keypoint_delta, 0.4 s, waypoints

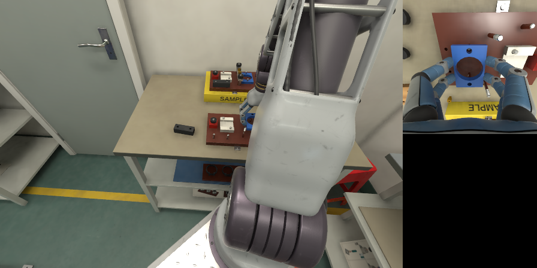R 212 482 517, 0 100 1, -100 0 5, 55, tips 18 -36 146, 18 35 146, -18 34 146, -18 -37 146. Base. Camera 543, 0 74 67, 100 0 0

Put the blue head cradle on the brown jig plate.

R500512500485500500515500500t500511497i500483496m500484496r500516497 B500500500
